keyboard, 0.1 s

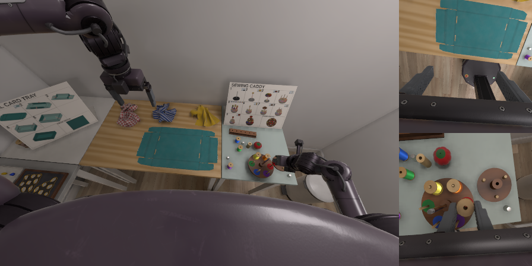R 420 679 241, 6 93 37, 99 0 -15, 30. L -229 358 351, 0 100 0, 100 0 -5, 110. Base. Camera 821, 0 85 52, 100 0 0

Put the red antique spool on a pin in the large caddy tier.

R> f5 x30
